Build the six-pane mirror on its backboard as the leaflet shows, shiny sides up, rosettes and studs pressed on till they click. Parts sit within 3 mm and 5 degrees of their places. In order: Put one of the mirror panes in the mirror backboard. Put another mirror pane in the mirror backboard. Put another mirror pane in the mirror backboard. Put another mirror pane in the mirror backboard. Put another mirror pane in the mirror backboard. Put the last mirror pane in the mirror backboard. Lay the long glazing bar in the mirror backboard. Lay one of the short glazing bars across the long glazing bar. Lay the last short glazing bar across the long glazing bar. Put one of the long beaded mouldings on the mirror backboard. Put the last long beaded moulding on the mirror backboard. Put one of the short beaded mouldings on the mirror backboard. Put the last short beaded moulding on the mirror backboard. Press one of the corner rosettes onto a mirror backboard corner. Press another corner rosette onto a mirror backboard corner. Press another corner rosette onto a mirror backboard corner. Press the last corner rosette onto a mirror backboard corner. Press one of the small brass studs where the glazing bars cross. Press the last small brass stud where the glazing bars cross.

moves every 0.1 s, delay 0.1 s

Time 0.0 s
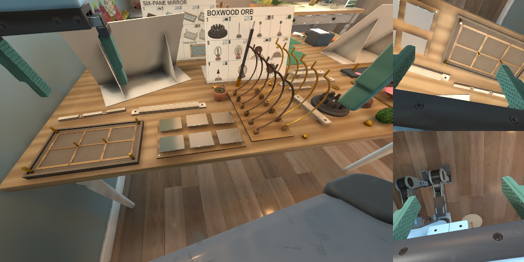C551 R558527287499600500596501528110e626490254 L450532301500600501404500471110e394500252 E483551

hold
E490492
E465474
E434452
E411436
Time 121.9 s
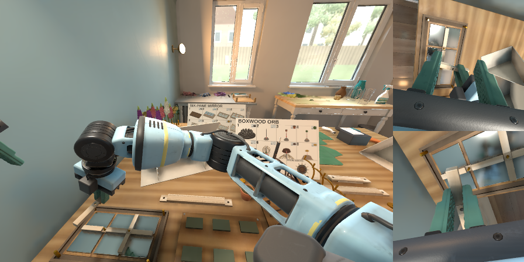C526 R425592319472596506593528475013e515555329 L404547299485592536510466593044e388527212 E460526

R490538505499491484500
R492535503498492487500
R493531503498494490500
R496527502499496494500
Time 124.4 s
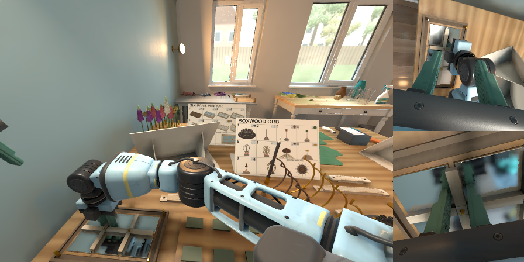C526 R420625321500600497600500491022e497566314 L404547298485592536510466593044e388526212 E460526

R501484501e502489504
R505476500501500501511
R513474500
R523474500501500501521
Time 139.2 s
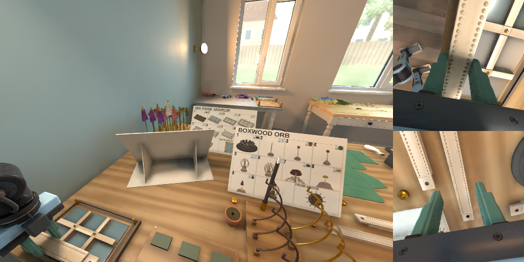C526 R648602307500600500472500404044e645553231 L399607298500600501528499596029e362553229 E486526

R502533501501501500500e500504500 Le500499500
R502536501
R502536501500501500500
R501532500
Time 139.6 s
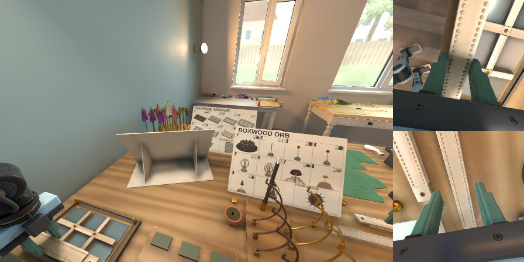C526 R649615308500600500471500404044e645554231 L399607298500600501528499596029e362553229 E486526

R500524500
R500517500
R500514500
R500511500
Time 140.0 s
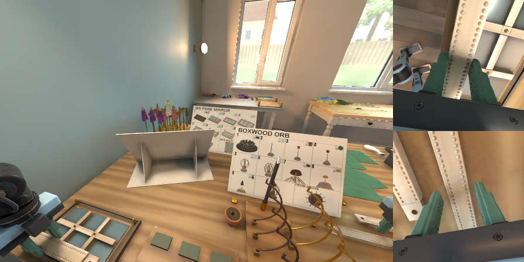C526 R649627308500600500471500404044e644553233 L399607298500600501528499596029e362553229 E486526

R500507500
hold
hold
hold
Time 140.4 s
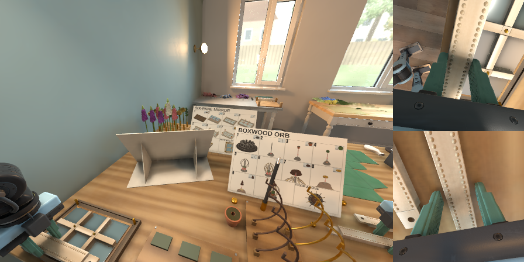C526 R649630308500600500471500404044e644553234 L399607298500600501528499596029e362553229 E486526

R500500500500500500460
R500500500500500500460
R500500500500500500460
R500500500500500500470
hold
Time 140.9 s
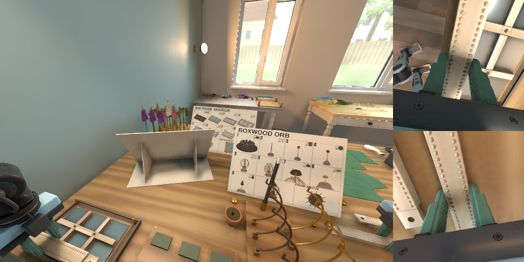C526 R649630308500600500471500404029e644553234 L399607298500600501528499596029e362553229 E486526

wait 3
R500491500 L502501508500501500500
R500482500 L504503515
R500478500e499504494 L504508514499501501500
R500476500 L502513509
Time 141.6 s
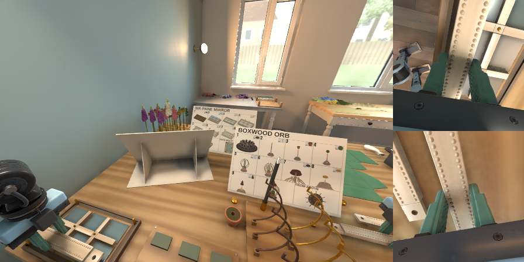C526 R649625308500600500471500404029e644553233 L400608302500600500529500596029e364554232 E486526

R501473500 L501514504
R500472500500500500500 L500513500
R500476500 L500507500
R500484500
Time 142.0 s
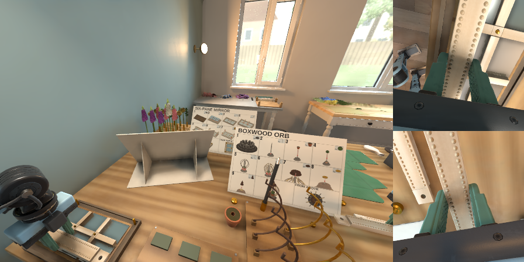C526 R649612308500600500471500404029e645554231 L400614304499600500529500596029e365556235 E486526

R500492500
hold
hold
hold
L498501493
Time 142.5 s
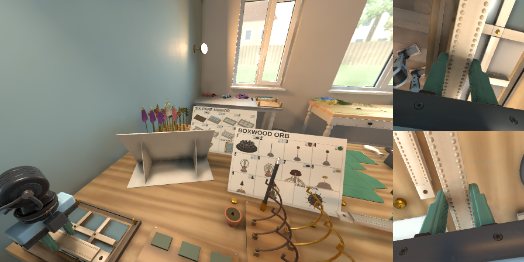C526 R649610308500600500471500404029e645554231 L400614304499600500529500596029e365556235 E486526

L496504487500499500500
L495504487
L496504489
L499506494
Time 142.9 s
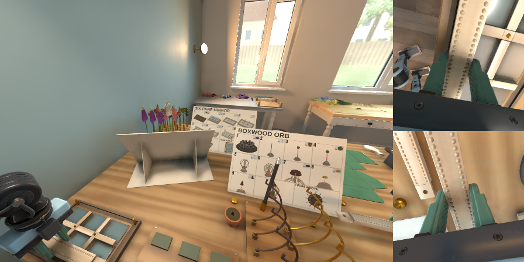C526 R649610308500600500471500404029e645554231 L399615300499600500528500596029e363557231 E486526

L500509498
L500510500
L500510500
L500509500
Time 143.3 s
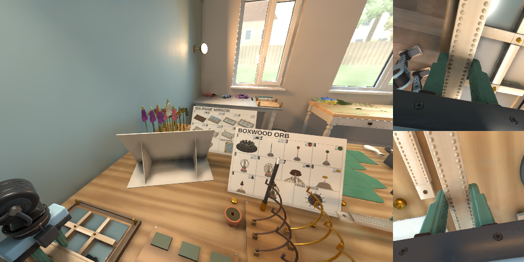C526 R649611308500600500471500404029e645554231 L398620298499600500528500596029e363559230 E486526

L500509500
L500510499
L499509499
L499505500
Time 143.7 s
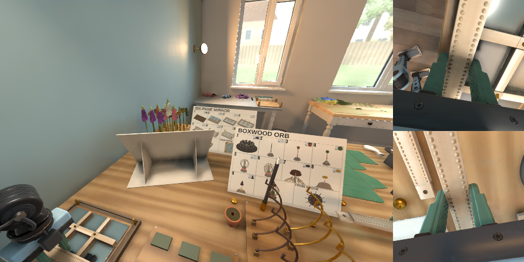C526 R649611308500600500471500404029e645554231 L399623298499600500528500596029e363560230 E486526

hold
R500500500
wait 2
R496486501502498498500 L500502500500500500510
R492472502505496496500 L500500500500500500509
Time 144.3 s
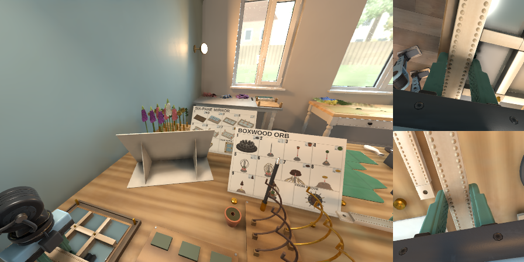C526 R649611308500600500471500404029e644554231 L398624298499600500528500596029e363560230 E486526

R489461503507494494500 L499491499
R487453503507492493500e500502496 L501479499500500500504
R486450503507492492500e500503500 L507474500501503500500e499488501
R486449503508492491500e500500503 L514472499502507500504e500487503
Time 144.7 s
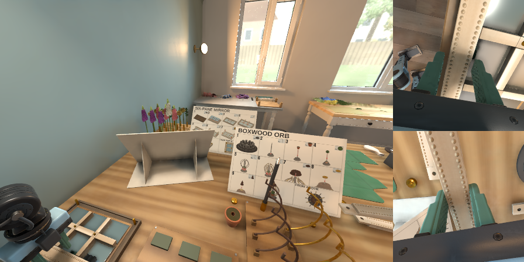C526 R645594309508599510480511403029e645554228 L399620298500600500528500596040e363559229 E486526

R486449503507492491500e500499508 L521468498502510500500
R485449504507492491500 L527463497503511500500
R482451506507491492500 L529460497503511501500
R478454509506490492500 L528460497503511501500
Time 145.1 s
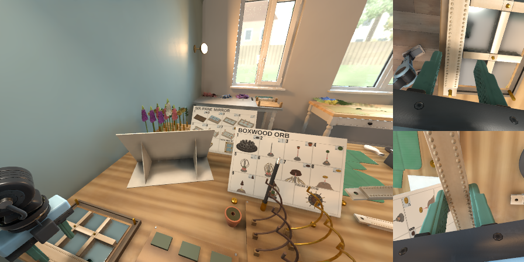C526 R637568311520595525497526404029e645552233 L409603296499600505543496590044e364551232 E486526

R470462515505488493500 L528460497503511501500
R462471520503487495500 L527460497503511501500
R457483524502486497500 L526462497503510501500e509481514
R454492526501485498500 L524465498503509501500e509480513
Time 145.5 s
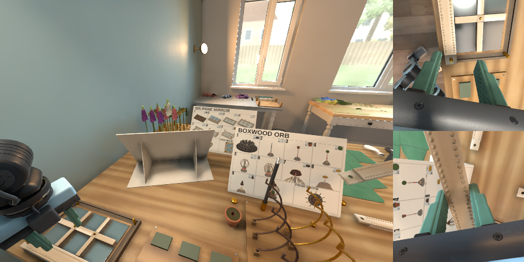C526 R623553318523591535517532407029e642547247 L421585295499599510557492582044e367544238 E486526

R452498523500485499500 L518473498502507501500
R449500518500484500500 L512482499501505500500
R447500511500484501500 L506492499
R447500504499485501500
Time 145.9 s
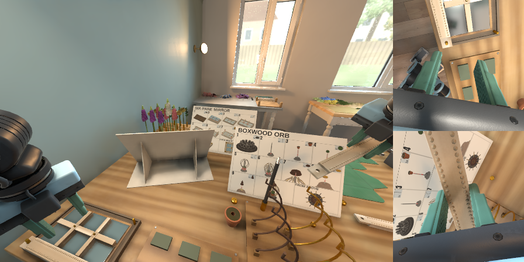C526 R601552327516590540540532414029e637543260 L428575294499599513565491575044e369539241 E486526

R446500497500485500500e488489521 L500500500500500500500
R446500492500485500500e488488520
R447499489500485501500e487491521
R447501489499485501500
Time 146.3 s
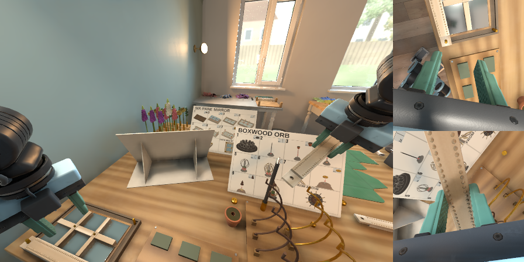C526 R577552325506590542558531425029e632539270 L429575294499599513565491575044e370539242 E486526

R447501489499485500500
R447502490499485500500
R448508490497485500500
R451516491495486499500e473493526
